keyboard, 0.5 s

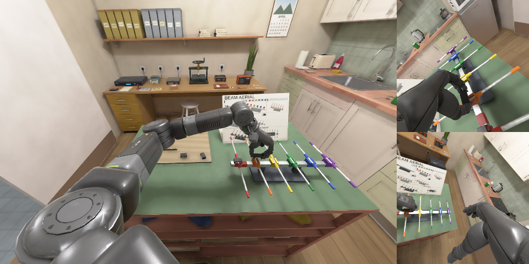R 374 38 177, 0 100 0, 62 0 79, 96, tips 15 -12 123, 21 106 124, 4 106 125, -13 107 122, -28 104 102. L 250 429 392, 0 100 0, -100 0 2, 30, tips 14 -25 124, 23 -69 125, 7 -70 125, -10 -43 56, -22 -42 51. Base. Head 38 36. Camera 557, -1 61 79, 100 2 0

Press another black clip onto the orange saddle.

L> d1 f3 s1 x15
